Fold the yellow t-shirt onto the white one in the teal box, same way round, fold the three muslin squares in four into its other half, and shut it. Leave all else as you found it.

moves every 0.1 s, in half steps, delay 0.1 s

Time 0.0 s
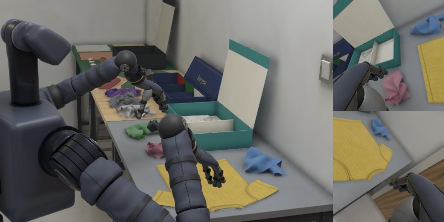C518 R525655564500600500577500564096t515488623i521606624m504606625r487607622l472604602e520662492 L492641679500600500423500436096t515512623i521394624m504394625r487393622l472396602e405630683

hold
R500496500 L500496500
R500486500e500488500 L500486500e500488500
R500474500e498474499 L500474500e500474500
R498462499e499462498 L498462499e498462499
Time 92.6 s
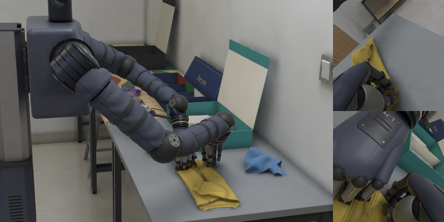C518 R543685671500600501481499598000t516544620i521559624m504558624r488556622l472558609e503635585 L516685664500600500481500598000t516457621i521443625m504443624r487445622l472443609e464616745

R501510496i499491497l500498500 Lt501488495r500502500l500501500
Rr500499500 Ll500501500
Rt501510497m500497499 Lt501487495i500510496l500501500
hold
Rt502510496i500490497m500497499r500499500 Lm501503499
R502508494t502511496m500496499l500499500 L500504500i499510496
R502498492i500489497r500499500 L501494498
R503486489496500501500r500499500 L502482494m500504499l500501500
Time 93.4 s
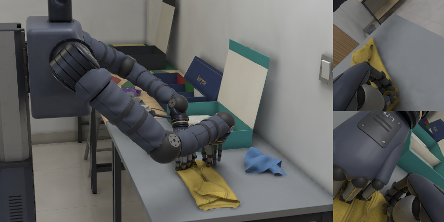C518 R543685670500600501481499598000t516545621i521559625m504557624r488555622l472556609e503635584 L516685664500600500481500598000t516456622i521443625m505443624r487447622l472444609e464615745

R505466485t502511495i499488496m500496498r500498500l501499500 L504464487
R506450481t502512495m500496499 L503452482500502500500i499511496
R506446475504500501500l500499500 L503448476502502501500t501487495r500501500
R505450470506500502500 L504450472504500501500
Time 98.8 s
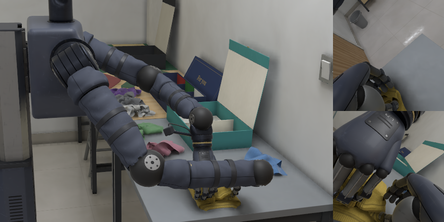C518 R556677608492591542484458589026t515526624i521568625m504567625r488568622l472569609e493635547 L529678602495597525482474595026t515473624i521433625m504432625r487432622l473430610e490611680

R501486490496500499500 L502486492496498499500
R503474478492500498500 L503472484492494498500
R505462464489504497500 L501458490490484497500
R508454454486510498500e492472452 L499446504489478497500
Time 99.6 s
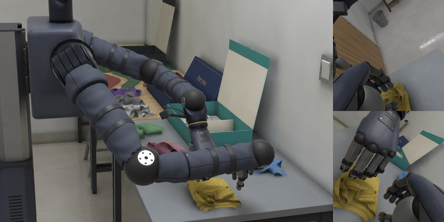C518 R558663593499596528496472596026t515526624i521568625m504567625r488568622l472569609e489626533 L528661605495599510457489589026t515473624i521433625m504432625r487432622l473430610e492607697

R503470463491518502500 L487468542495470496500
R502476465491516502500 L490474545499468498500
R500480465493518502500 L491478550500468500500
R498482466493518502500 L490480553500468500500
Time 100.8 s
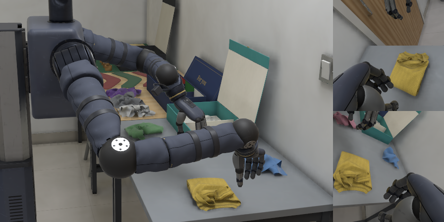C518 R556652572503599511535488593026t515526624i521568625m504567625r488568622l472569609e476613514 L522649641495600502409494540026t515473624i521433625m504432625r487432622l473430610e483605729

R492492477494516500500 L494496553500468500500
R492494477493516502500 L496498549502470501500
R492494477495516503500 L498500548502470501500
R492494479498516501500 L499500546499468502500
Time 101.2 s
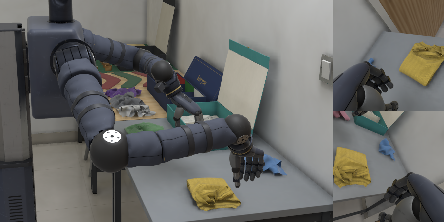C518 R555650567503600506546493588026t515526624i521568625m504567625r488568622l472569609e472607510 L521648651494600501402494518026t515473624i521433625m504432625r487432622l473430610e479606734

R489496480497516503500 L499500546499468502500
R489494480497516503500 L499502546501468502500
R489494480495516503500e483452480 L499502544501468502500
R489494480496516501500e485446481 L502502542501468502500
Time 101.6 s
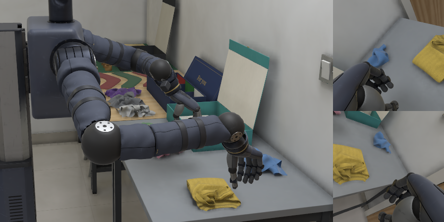C518 R553649562502600504556496582026t515526624i521568625m504567625r488568622l472569610e469599506 L521649661493600499400493494026t515473624i521433625m504432625r487432622l473430610e476608738

R487496481498516501500e484456485 L502504540502470501500
R486498483497516503500e485470489 L502506540502470501500
R488498486497514503500e485486493 L503506539499468502500
R488496484497514503500 L505508537499468502500
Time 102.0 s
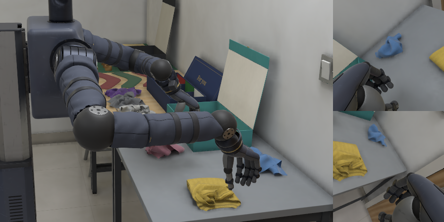C518 R550649559501600501566499576026t515526624i521568625m504567625r488568622l472569609e465592503 L522650669492600497405492471026t515473624i521433625m504432625r487432622l473430610e474609740

R489498488498512501500 L504508528499474502500
R492500491498510501500 L502506520502482501500
R495500494 L501502511
L501500504500498500500
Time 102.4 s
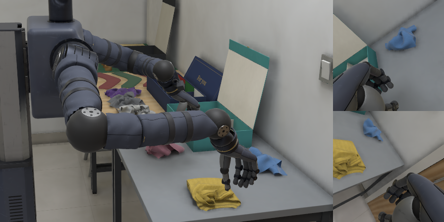C518 R548648557500600500571500571026t515526624i521568625m504567625r488568622l472569609e462594503 L522651674492600497410491458026t515473624i521433625m504432625r487432622l473430610e473610740

R500500500 L500500500
hold
Lt500505500i500495500m500496500r500495500l500495499
L504502495499494502500t500510500i500490500m500490500r500490500l500490499
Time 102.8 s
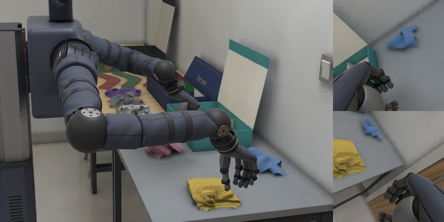C518 R548648557500600500571500571026t515526624i521568625m504567625r488568622l472569609e462594503 L522651674492600496410491458028t515475624i521432625m504431625r487431622l473429609e473610740

L506504487497486503500l500491500e515498484
L510508480494480505500e519506472
L513510477494474506500
L516512476494470506500
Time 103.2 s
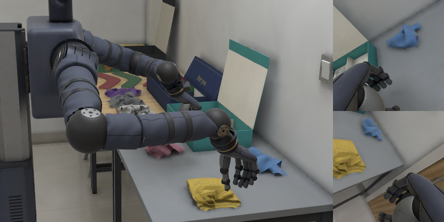C518 R548648556500600500571500571026t515526624i521568625m504567625r488568622l472569609e462594503 L524653670489599491417486446045t515483624i521423625m504422625r487422622l472420609e476611735

L516510476494470506500
L514512475492472506500e521502467
L512514474492472506500e523488472
L512512474494470506500e523484472
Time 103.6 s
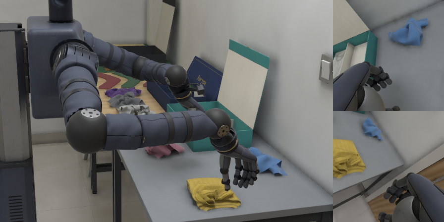C518 R548648556500600500571500571026t515526624i521568625m504567625r488568622l472569609e462594503 L527655665487598484431479431046t515483624i521423625m504422625r487422622l472420609e481612727

L512512474493470508500e522486469
L512514474491472508500e521484473
L512514474492472506500e518484474
L510514474492470506500e519484472
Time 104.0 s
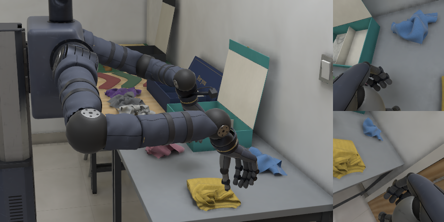C518 R548648556500600500571500571026t515526624i521568625m504567625r488568622l472569609e462594503 L530658659486596475449472419046t515483624i521423625m504422625r487422622l472420609e485609721

L509514476494470506500e517486472
L508514475494472506500e514488473
L506514473493472504500e512490474
L506514473491470502500e508500475
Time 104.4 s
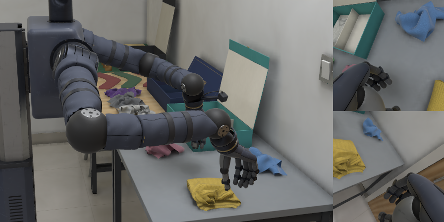C518 R548648556500600500571500571026t515526624i521568625m504567625r488568622l472569609e462594503 L532661653489594468469466411046t515483624i521423625m504422625r487422622l472420609e488606715

L507514471489470501500e504512474
L507516469489470501500
L507516469491470502500
L507516469492470500500
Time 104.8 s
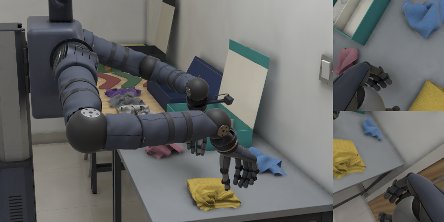C518 R548648557500600500571500571026t515526624i521568625m504567625r488568622l472569609e462594503 L534665646496591459489459409046t515483624i521423625m504422625r487422622l472420609e489610709

L507518471492472500500
L504520472492472500500
L504520474490470499500
L503524478489472501500
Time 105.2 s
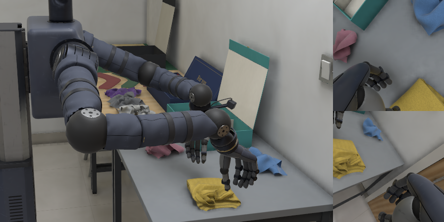C518 R548648556500600500571500571026t515526624i521568625m504567625r488568622l472569609e462594503 L535669639506588454509453412046t515483624i521423625m504422625r487422622l472420609e488614703

L503530482491476502500e500506487
L503538484496486501500e503496489
L503544489e502500486
L502542492
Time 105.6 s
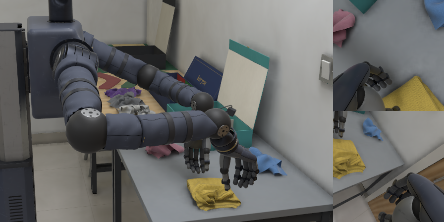C518 R548648556500600500571500571026t515526624i521568625m504567625r488568622l472569609e462594503 L536676636510587451519450416046t515483624i521423625m504422625r487422622l472420609e488615700

L501534496500500500500
L501518498
hold
hold
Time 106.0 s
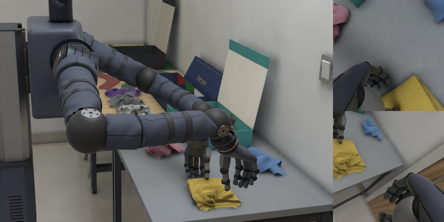C518 R548648557500600500571500571026t515526624i521568625m504567625r488568622l472569609e462594503 L537681635510587451519450416046t515483624i521423625m504422625r487422622l472420609e487617698

L499500498t500497500i500503500m500503500r500503500l500503500
L500502494t500496500i500502500m500502500r500506500l500506500
L500504492t500497500i500503500m500503500r500503500l500502500
L502504494t500498500i500501500m500501500r500505500l500505500
L502504494t500493499i500504499m500502499
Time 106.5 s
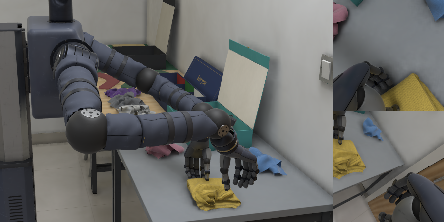C518 R548648556500600500571500571026t515526624i521568625m504567625r488568622l472569609e462594503 L537682634510587451519450416039t515480624i521426625m504425625r487427622l472425610e487617697

L502504492t500497500i500505500m500505500r500505500l500504500
L500504492t500498500r500504500l500505500
L500504494t500498501i500506501m500508501r500505500l500505500
L502504494m500505500r500505500l500505500
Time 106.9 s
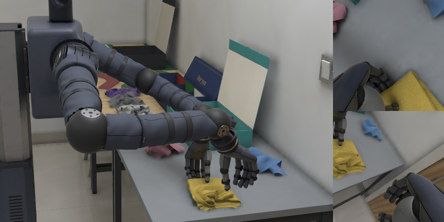C518 R548648556500600500571500571026t515526624i521568625m504567625r488568622l472569609e462594503 L537683632510587451519450416029t515476624i521432626m504431626r487433622l472431610e487617695

L502504494t500497501i500506500m500506500r500505500l500506500
L500504492t500496500i500507500m500506500r500505500l500506500
L500504492t500495500i500506500m500506500r500505500l500506500
L502502492t500494500i500507500m500506500r500505500l500506500
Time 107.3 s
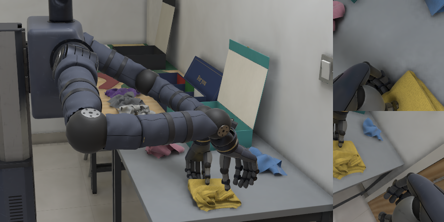C518 R548648557500600500571500571026t515526624i521568625m504567625r488568622l472569609e462594503 L537683631510587451519450416018t515472625i521439626m504439626r487440622l472439610e487617693

L502502494t500494500i500507500m500506500r500505500l500506500
Lt500494499i500507499m500506499r500505500l500506500
Lt500493499i500508499m500507499r500505500l501506500
Lt500493500i500507499m500506500r500506500l501506500
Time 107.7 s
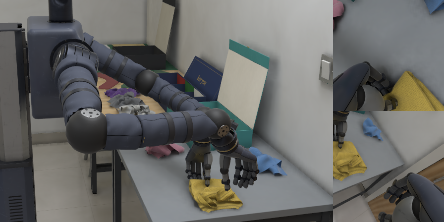C518 R548648556500600500571500571026t515526624i521568625m504567625r488568622l472569609e462594503 L538684630510587451519450416007t515467625i521446626m504446626r487446622l472446610e487617692

Li500507498m500506499r500506500
Lt500497499m500507499r500505500
Lt500487496i499508497m501505498
Lt501480494i498510496m501505497
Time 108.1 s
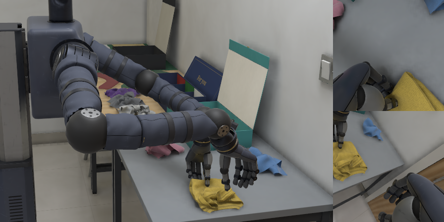C518 R548648556500600500571500571026t515526624i521568625m504567625r488568622l472569609e462594503 L538684630510587451519450416004t515468626i521449626m504450626r487452622l473450610e487617692

Lt502475492i498512495m501506496
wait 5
L500492500
L501480498502500499500
L501466496504498499500
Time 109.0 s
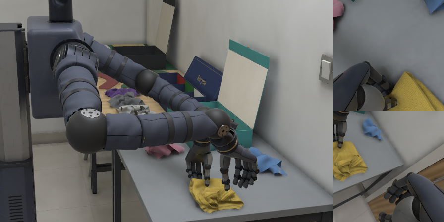C518 R548648556500600500571500571026t515526624i521568625m504567625r488568622l472569609e462594503 L538682630511587451519450415002t515466626i520449626m504449626r487452622l473451610e488617692

L500458494504498501500
L500454492506500502500
L500454492506500500500e514470488
L501454490508500502500e517460484
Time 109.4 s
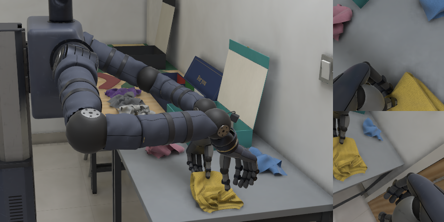C518 R548648557500600500571500571026t515526624i521568625m504567625r488568622l472569609e462594503 L538674628511589455520453414002t515466626i520449626m504449626r487452622l473451610e490612690

L503454489510500503500e517454480
L503456484510500503500e512460474
L503458484510500503500e507470471
L502466486508500502500e507474471
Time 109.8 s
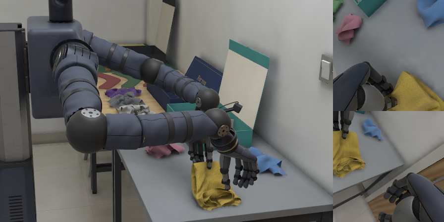C518 R548648556500600500571500571026t515526624i521568625m504567625r488568622l472569609e462594503 L538664626509591461521459411002t515466625i520449626m504449626r487452622l473451610e493604685

L503474490e504484480
L501486496502500501500e500494492
Le501498496
L500500500
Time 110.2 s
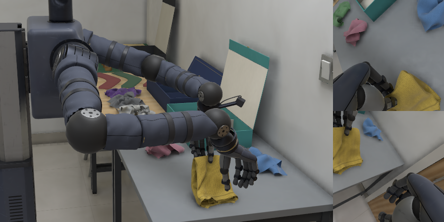C518 R548648556500600500571500571026t515526624i521568625m504567625r488568622l472569609e462594503 L539660624508593463521462410002t515466625i520449626m504449626r487452622l473451610e493601682

hold
L500496500
L500482500502502499500e504482501
L498464501504504499500e510462501
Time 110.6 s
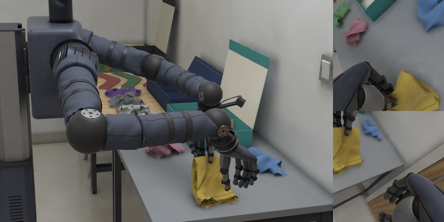C518 R548648556500600500571500571026t515526624i521568625m504567625r488568622l472569609e462594503 L539659624508593463521463410002t515466625i520449626m504449626r487452622l473451610e494600682

L496444505506504500500e512450502
L495432511508506502500e513438504
L495428515510506503500e508444507
L495434517510508503500e506446506
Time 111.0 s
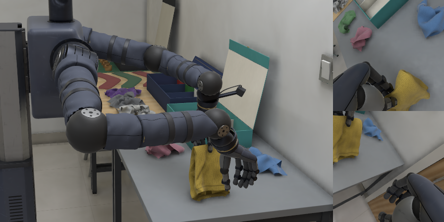C518 R548648556500600500571500571026t515526624i521568625m504567625r488568622l472569609e462594503 L538647626507595468517467407002t515466625i520449626m504449626r487452622l473451610e496588683

L494444519510510503500e503444511
L494452525510514501500e504452516
L496456534508518500500
L495460543508520500500
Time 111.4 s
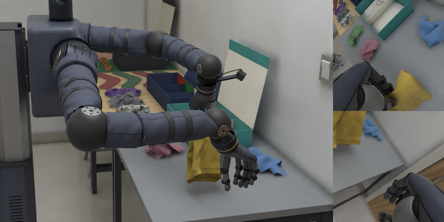C518 R548649556500600500571500571026t515526624i521568625m504567625r488568622l472569609e462594503 L537636631503597474509474404002t515466625i520448626m504449626r487452622l473451610e497579687

L495460551507522498500
L495464557507522498500
L495464563508522500500e494454555
L494466567508522500500e489442555
